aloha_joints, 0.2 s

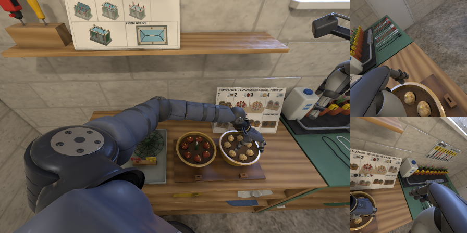R joints 98 20 -70 97 -116 102 -111, 553 -27 539, 0 0 -100, 100 0 0, 96, tips 15 -12 123, 21 106 124, 4 106 125, -13 107 122, -28 104 102. L joints 60 26 -77 74 75 -44 -5, 598 31 173, -9 -11 -99, -65 76 -2, 96, tips 15 11 123, 23 -106 124, 6 -102 126, -10 -40 66, -22 -39 59. Torso joints 925. Base. Head 43 47. Camera 108 54 775, 49 46 -73, 68 -73 0
[1.041, 0.450, -1.341, 1.290, 1.317, -0.769, -0.090, 1.00, 0.015, 0.011, 0.123, 0.023, -0.106, 0.124, 0.006, -0.102, 0.126, -0.010, -0.040, 0.066, -0.022, -0.039, 0.059, 1.709, 0.354, -1.216, 1.698, -2.029, 1.776, -1.931, 1.00, 0.015, -0.012, 0.123, 0.021, 0.106, 0.124, 0.004, 0.106, 0.125, -0.013, 0.107, 0.122, -0.028, 0.104, 0.102, 0.925, 0.000, 0.000, 0.000, 0.753, 0.826]

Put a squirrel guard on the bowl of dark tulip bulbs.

[1.041, 0.450, -1.341, 1.290, 1.317, -0.769, -0.090, 1.00, 0.015, 0.012, 0.123, 0.023, -0.106, 0.124, 0.007, -0.107, 0.125, -0.010, -0.040, 0.065, -0.021, -0.039, 0.059, 1.709, 0.354, -1.216, 1.698, -2.029, 1.776, -1.931, 1.00, 0.015, -0.012, 0.123, 0.021, 0.106, 0.124, 0.004, 0.106, 0.125, -0.013, 0.107, 0.122, -0.028, 0.104, 0.102, 0.925, 0.000, 0.000, 0.000, 0.753, 0.826]
